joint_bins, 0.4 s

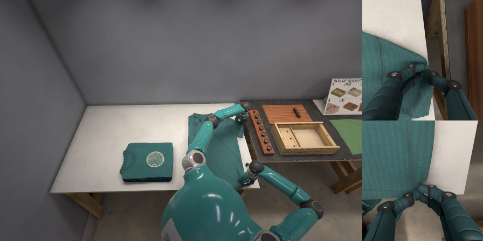R joints 102 32 -72 116 -99 92 -42, 353 31 31, 0 1 -100, 84 -54 0, 0, tips 0 -13 143, 12 -1 145, -12 -2 145. L joints 96 57 -64 46 -101 78 -33, 701 401 40, 20 9 -98, 71 -70 8, 0, tips 0 7 145, 12 -4 146, -12 -4 146. Torso joints 403. Base. Camera -247 -117 1201, 37 53 -76, 82 -58 -1

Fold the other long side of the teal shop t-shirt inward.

128 129 128 129 128 128 133 0 128 128 128 128 128 128 128 128 128 131 128 129 128 127 127 133 0 128 128 128 128 128 128 128 128 128 128 128 128 128
